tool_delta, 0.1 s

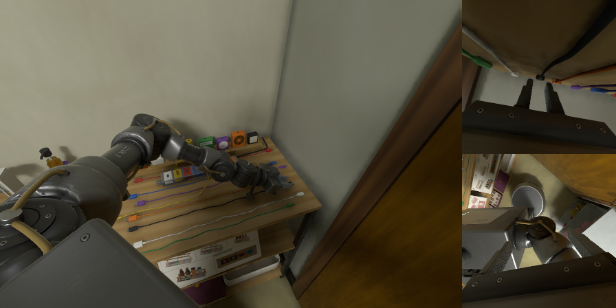R 269 81 -161, -14 99 -6, 91 10 -40, 110. L 211 604 511, 82 50 26, -30 0 95, 25. Base. Head 34 42. Camera 629, 0 67 74, 100 0 0

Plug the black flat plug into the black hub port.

R500500500 L503500511500500500500 B500500500
